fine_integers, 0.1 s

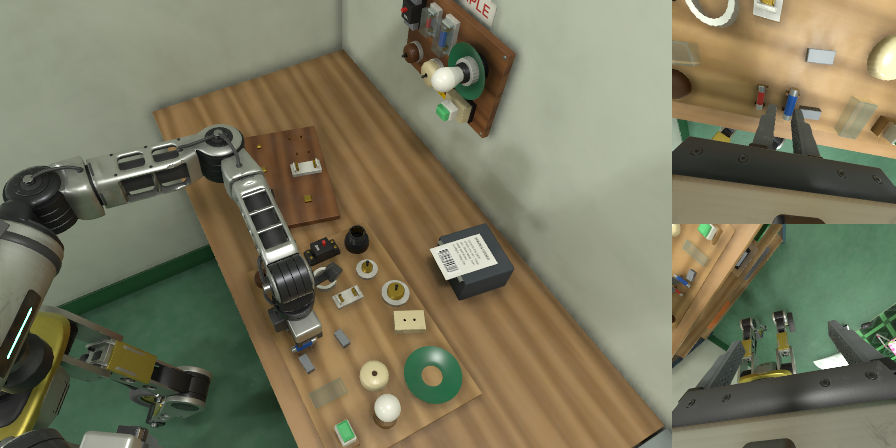R 352 -197 331, 0 0 -100, 0 -100 0, 110. L 468 127 64, 0 0 -100, 54 -84 0, 21. Base. Camera 576 -224 933, -6 57 -82, 100 9 -1
35224,-19652,33097,-31414,-1,5,11000,46764,12672,6396,-30160,-8775,64,2113,0,0,0

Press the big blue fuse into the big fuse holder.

35227,-19646,33096,-31413,0,5,11000,46766,12702,5987,-30848,-8974,-349,2113,0,4,0
